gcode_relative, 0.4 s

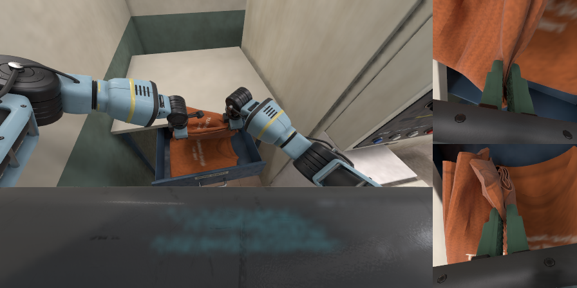R 576 -69 184, 29 5 -96, -94 -19 -29, 6. L 527 154 185, 28 11 -95, -94 -17 -30, 7. Base. Head 0 54. Camera 95 0 713, 58 0 -81, 0 -100 0

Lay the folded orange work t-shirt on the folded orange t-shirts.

T1 G91 G1 X-13.7 Y20.4 Z-18.5 A0.0 B0.5 C0.0 S4.0
T2 G91 G1 X-13.5 Y20.5 Z-18.4 A2.5 B1.0 C0.4 S4.6
